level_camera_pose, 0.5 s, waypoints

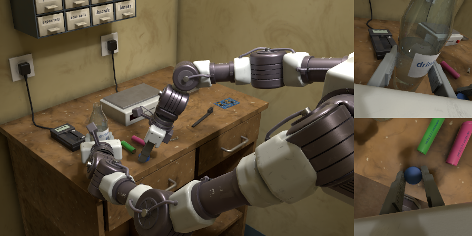R -87 716 1083, -40 91 6, 15 0 99, 32. L -220 655 1102, -22 14 96, 97 0 23, 55. Camera 721, 1 47 88, 100 -3 0
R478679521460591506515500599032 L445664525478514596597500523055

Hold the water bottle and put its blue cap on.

R478679521460591506515500599027 L445664525478514596597500523049
